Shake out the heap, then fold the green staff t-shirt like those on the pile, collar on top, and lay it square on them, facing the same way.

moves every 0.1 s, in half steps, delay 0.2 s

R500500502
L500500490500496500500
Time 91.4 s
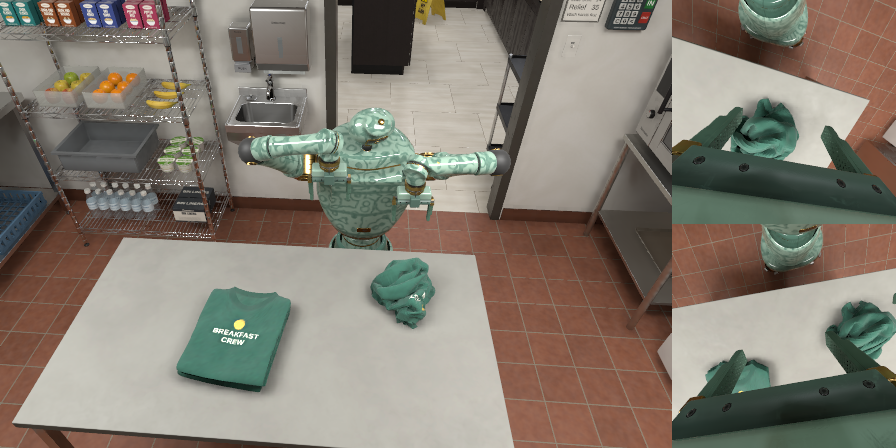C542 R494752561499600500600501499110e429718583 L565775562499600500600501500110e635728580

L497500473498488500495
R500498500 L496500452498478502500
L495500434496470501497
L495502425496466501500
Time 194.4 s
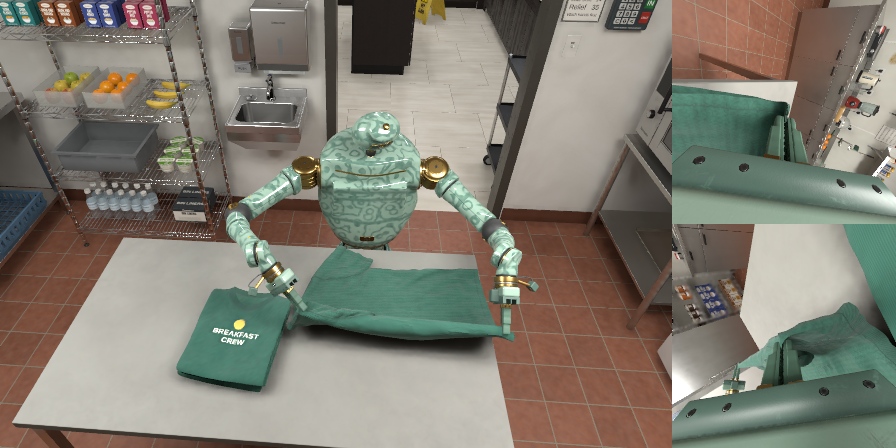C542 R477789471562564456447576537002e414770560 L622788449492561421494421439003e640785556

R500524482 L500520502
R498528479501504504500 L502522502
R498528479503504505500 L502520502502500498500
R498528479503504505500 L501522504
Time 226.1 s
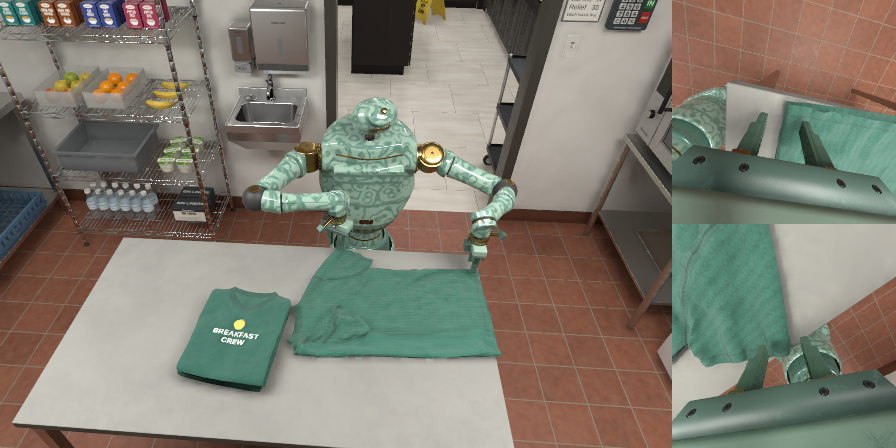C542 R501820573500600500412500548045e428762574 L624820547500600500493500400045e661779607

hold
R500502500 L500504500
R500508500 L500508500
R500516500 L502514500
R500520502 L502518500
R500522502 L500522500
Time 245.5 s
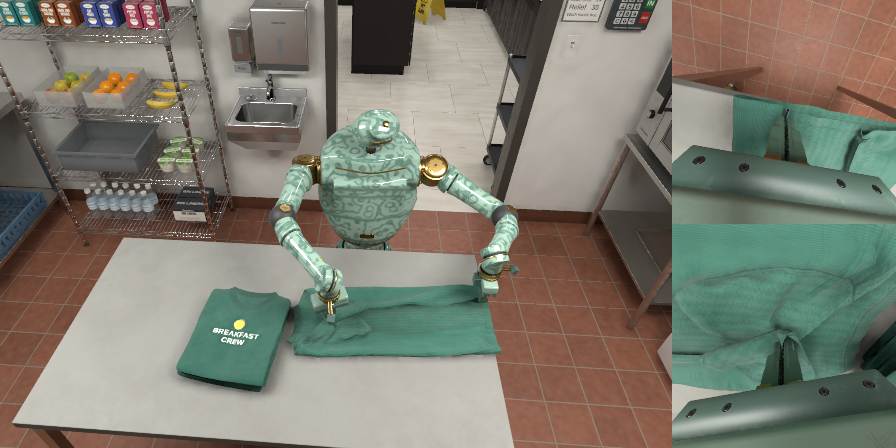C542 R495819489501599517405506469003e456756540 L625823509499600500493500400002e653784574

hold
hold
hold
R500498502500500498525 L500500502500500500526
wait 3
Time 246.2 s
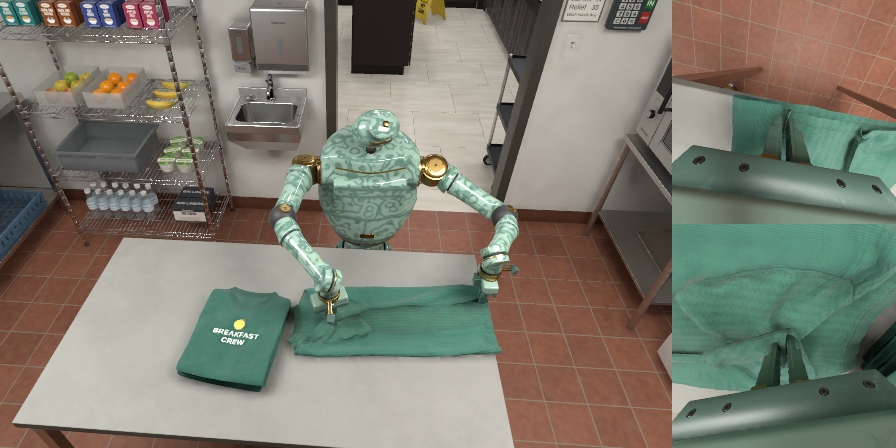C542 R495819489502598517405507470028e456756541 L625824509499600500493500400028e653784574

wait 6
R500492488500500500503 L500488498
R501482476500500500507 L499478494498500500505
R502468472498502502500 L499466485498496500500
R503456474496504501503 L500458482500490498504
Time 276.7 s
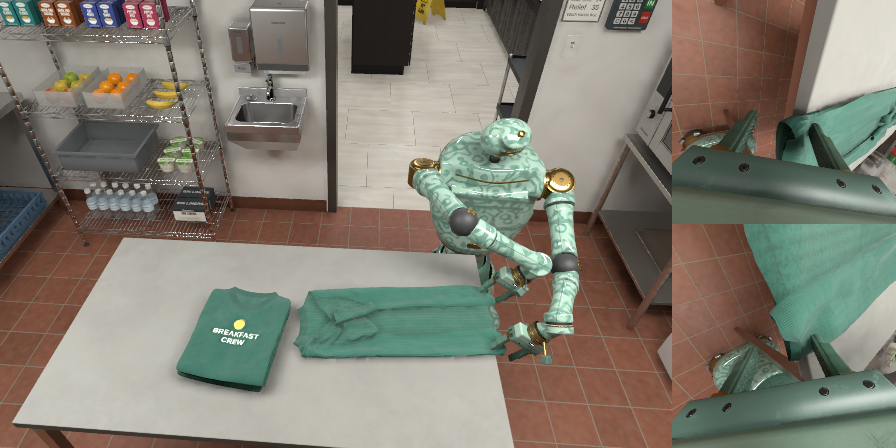C542 R635832522443582508419442512069e604756536 L631831462442581508419442511072e694795523

R492500500500500498492 L494500501500500498492
R492498500 L491498502
R492498500500500498491 L493500503500500498492
R492498500 L493498503
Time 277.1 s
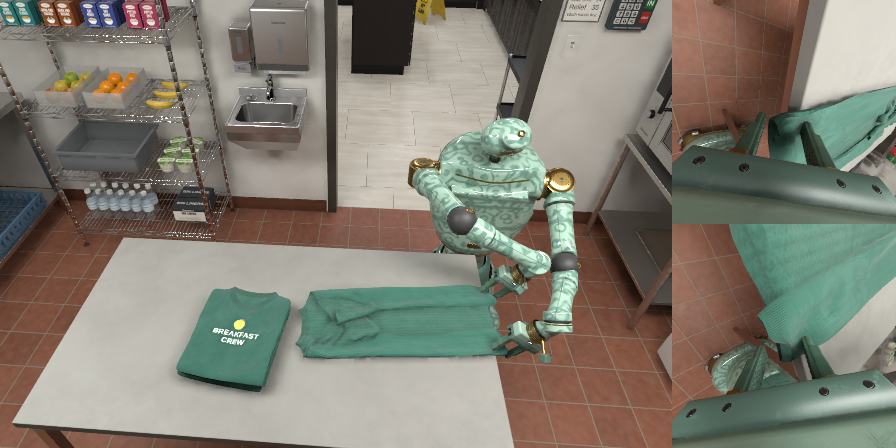C542 R634830522443582508419442511048e602755536 L630829463442581508419442511048e693794523

R492500500498500498492 L494500501500500498490
R492498500 L492498500
R492500500500500498491 L494500501500500498490
R492496500 L493498503500500498490
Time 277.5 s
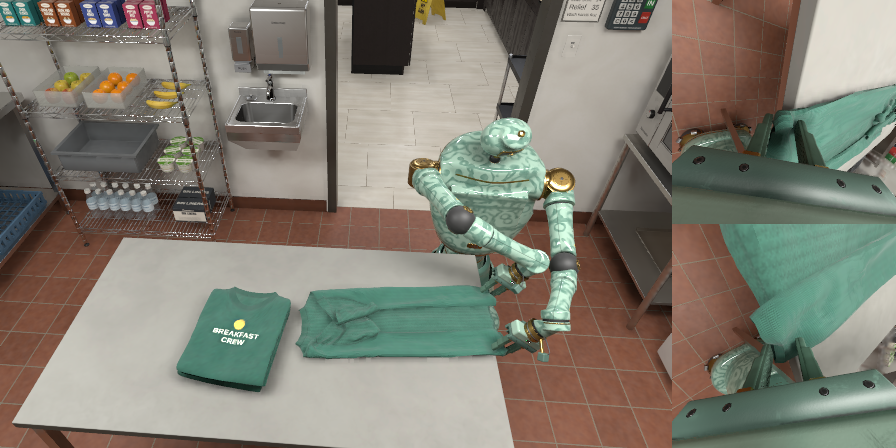C542 R632829522443582508419442512032e600753535 L628828463442581508419442511031e692793522

R492500500500500498490 L494502501500500498492
R492496500500500498490 L493498503
R494498501500500498492 L496498501498500498492
R494496501500500500494 L494496501
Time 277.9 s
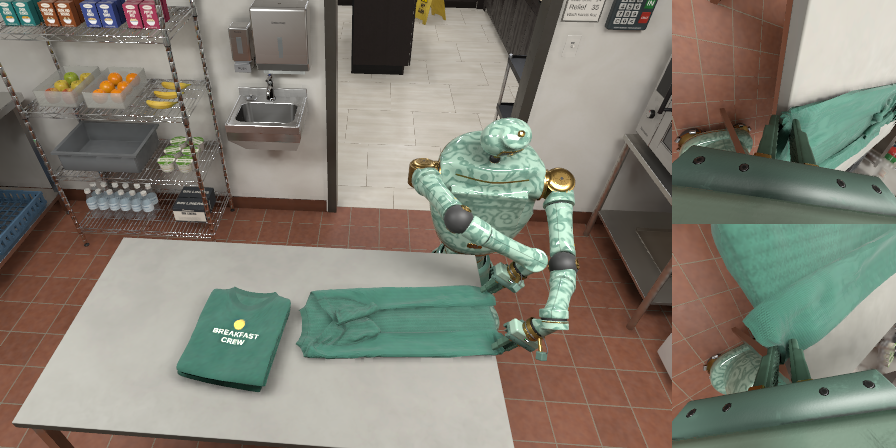C542 R631828522443582508419442512014e599752535 L627827463442581508420442511016e691793522

R494496501 L496498501500500498495
R496496501 L496496501500500498495
R496496501
L496500501
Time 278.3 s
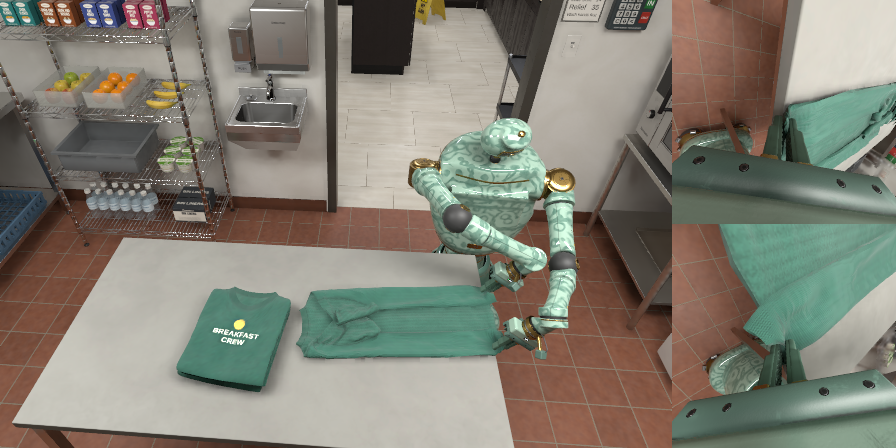C542 R630826523443582508419442511008e597751535 L626826463443582508419442511007e691792522

hold
hold
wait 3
R496488501 L493490503
R493474503 L491476504
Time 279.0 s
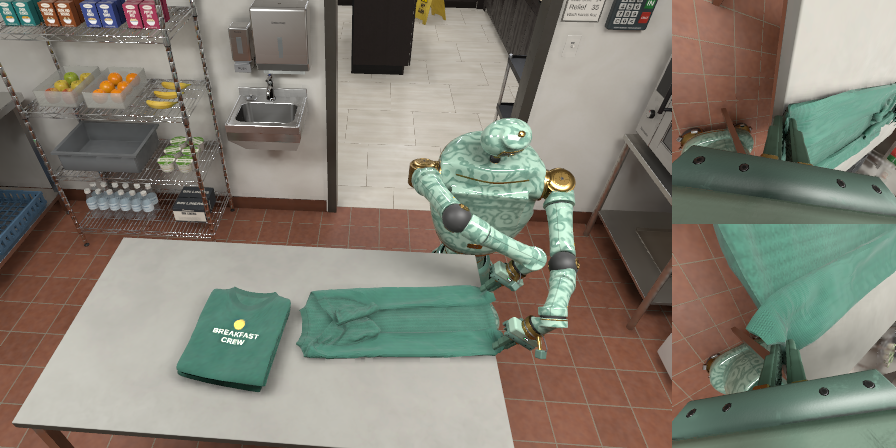C542 R630826523443582508419443511008e597751535 L626825463443582508419443512007e691792522

R491458504500500500495 L487462505
R489448504500500498500 L489452504498500500500
R487444501498500498500 L489446502494500499500
R484446501498500498500 L487448501493500496500
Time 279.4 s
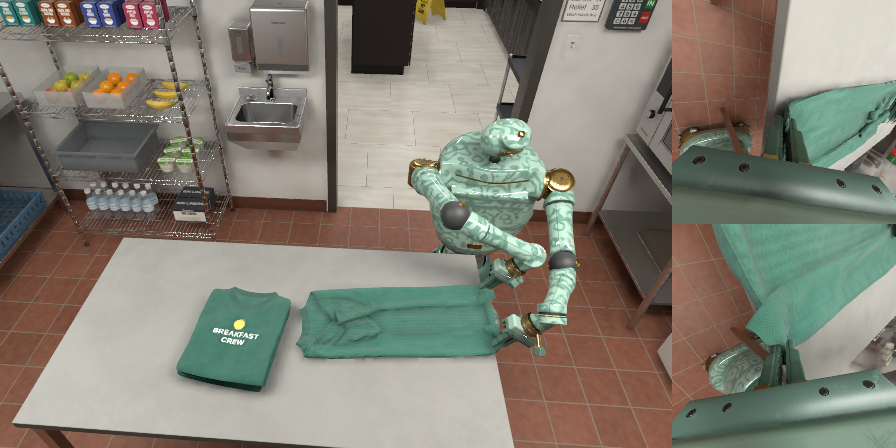C542 R628820523443582508419443511004e594745535 L624820464443582508419443512006e690789521

R481446502501500496500 L484452501491500496500
R479446502501500496500 L484452501491500496500
R478448499499500496500 L484452499491500496500
R477448501499500496500 L484454499491500496500
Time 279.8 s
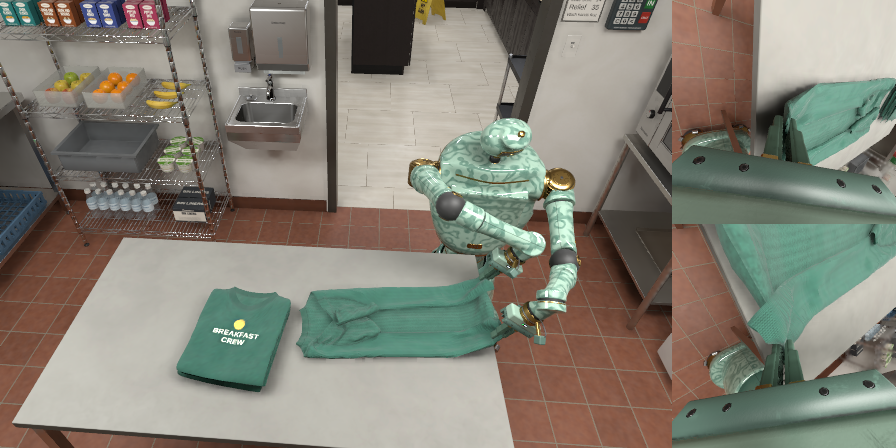C542 R625810523445583508417445512004e589738536 L622811464445584504418445514006e689786520

R477448501499500496500 L482456500490500498500
R475448501 L482456500490500498500
R475450501501500496500 L482454500491500496500
R475450501 L484452501491498496500
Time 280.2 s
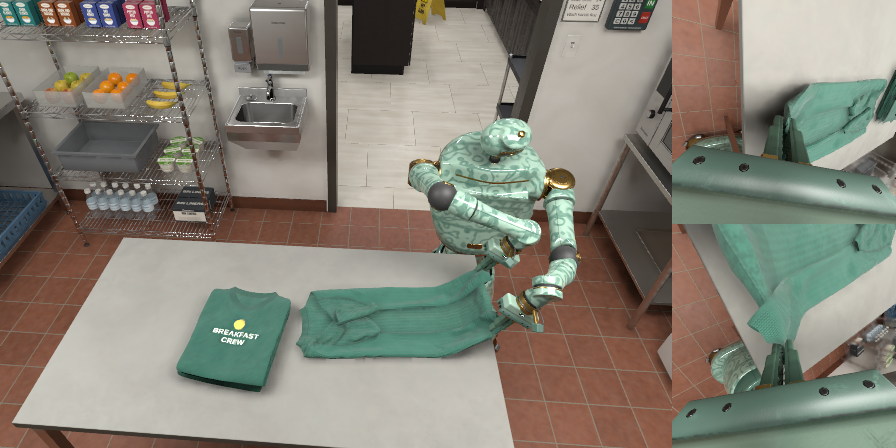C542 R620799523448585507415448512004e582730539 L618801463447585498416448518006e687781519

R476450499499500494500 L482452500489498494500
R478448499498500491500 L484454501489498492500
R477448501498500489500 L484454501489498492500
R477448501498500489500 L484454499489498492500
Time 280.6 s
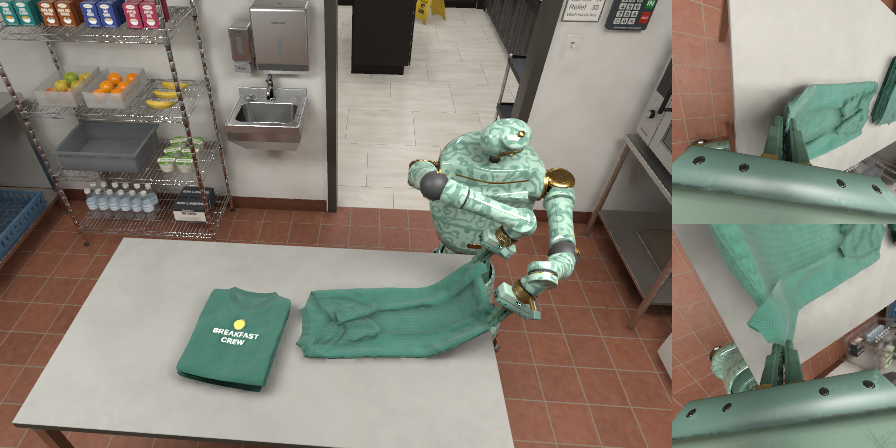C542 R615788522451587507414451512004e575723543 L614791463450586491414453521006e684775518

R479450502498500489500 L484452499490498490500
R477448501500500490500 L484452501488496489500
R477450501500502492500e465484521 L484454501488496489500
R478450499498502491500 L484454499488498491500
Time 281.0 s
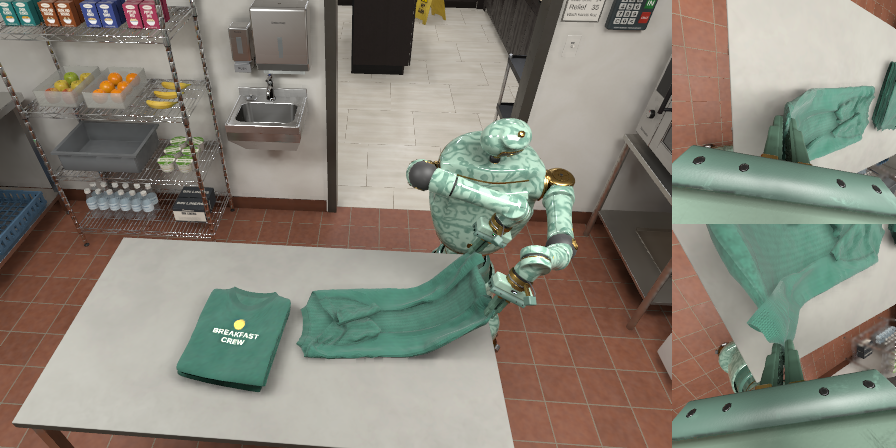C542 R610777522458591505410458512004e567717548 L611782463456589484411460522006e679766518

R478450499498500489500 L482454500489498492500
R477450501498500489500 L482454500489496492500
R479460502500500492500 L485460501491496492500
R485472503499500494500 L492472500493498494500
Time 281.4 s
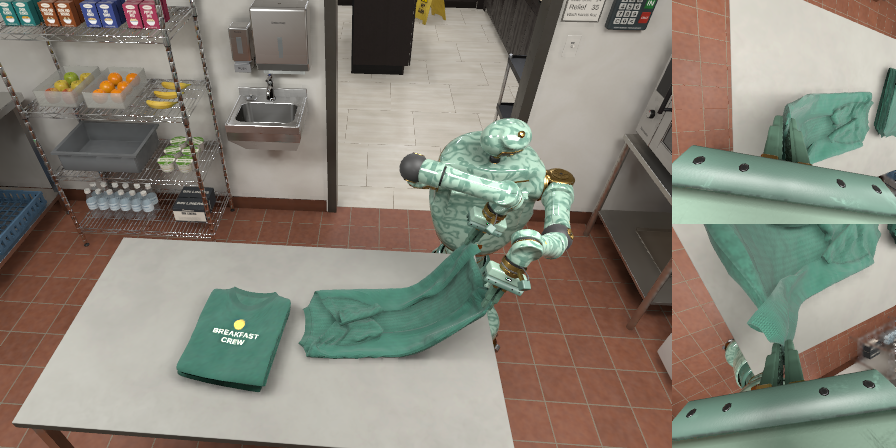C542 R606767522465594505407465513004e560713552 L607772463463590476408468524006e673757520

R494484501 L498486500
hold
L500498500498500500500
hold
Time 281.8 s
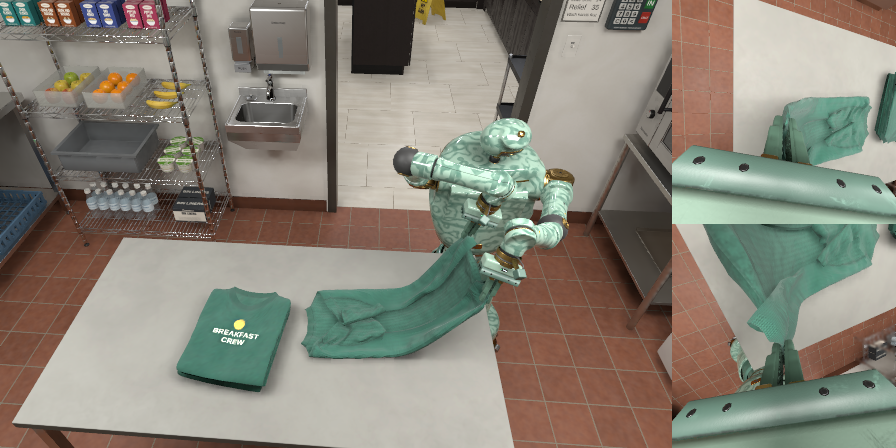C542 R602760522470595504406470513004e556711556 L605766463467590472406473523006e669751522

L500498502
hold
hold
hold
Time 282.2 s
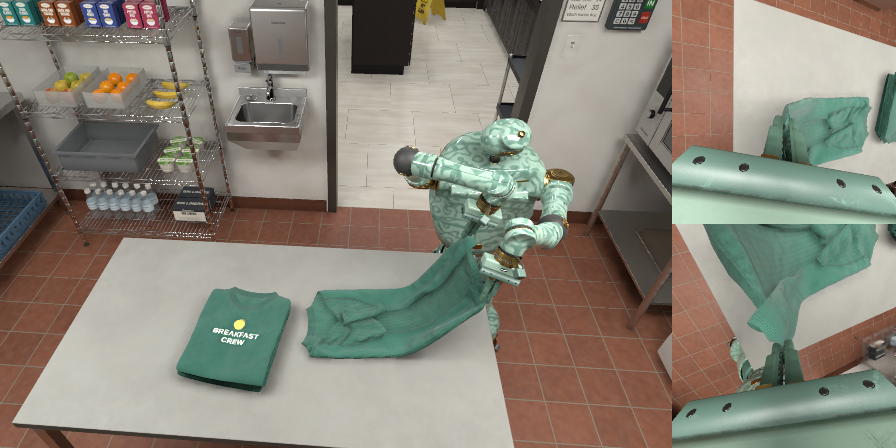C542 R602760522470595504406469513004e556711556 L605766463467590471406473523006e669751522

hold
R500498502499500494500 L498498500
R496498501499500485500 L496498499500502502500
R492500500497500477500 L494498501
R490500500496500473500 L494498499499502504500
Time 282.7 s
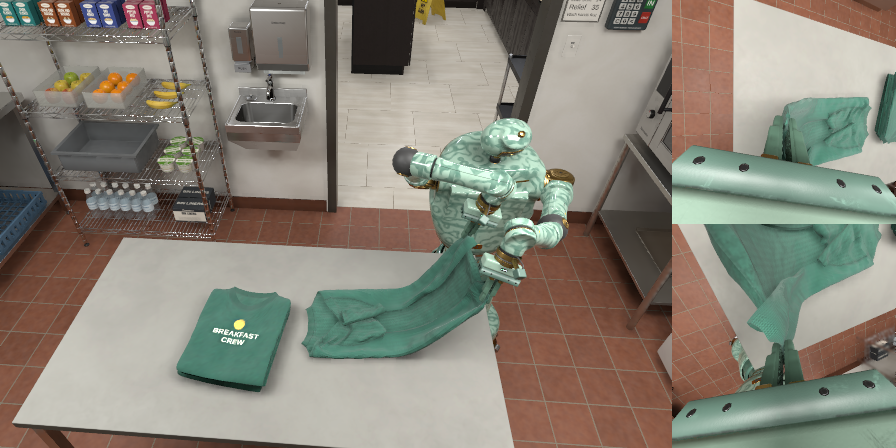C542 R602760522474596504404474513004e553712556 L604766462467590471407473524006e669751523

R490500500496500469500 L492496498
R490498498496500469500 L494498499497502504500
R490498498494502468500 L492498500497502505500
R492498500494502468500 L494498499
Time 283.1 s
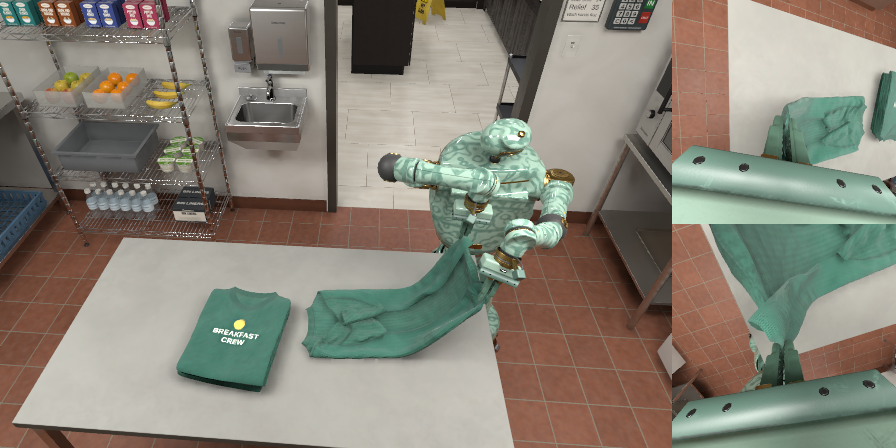C542 R600761521493600501401493514004e544717557 L603766462464589472408471525006e668750523

R490496500496500469500 L494498499499502504500
R490496500496500469500 L492498498499502504500
R490498498496500469500 L492498498499502506500
R490496498496500471500 L494498499
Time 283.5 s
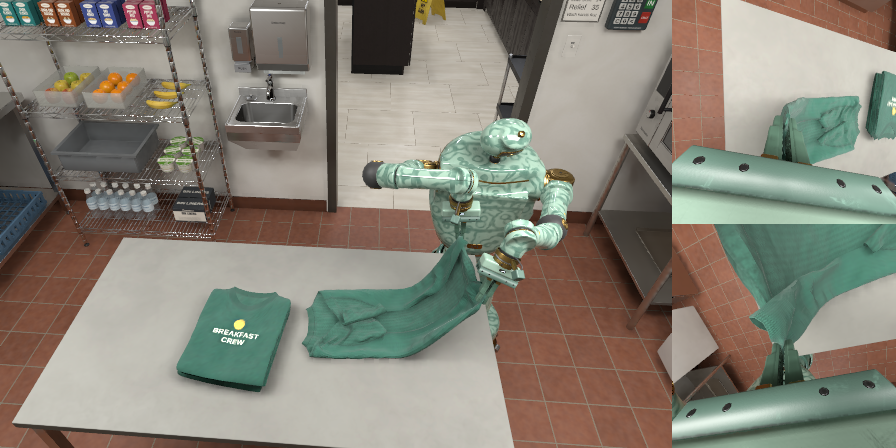C542 R598760521516599498402516514004e532726560 L602766462461587471409468526006e669751523

R492496500497500475500 L496498499499502504500
R496496501495500483500
R498498502498500491500 L500498500
hold
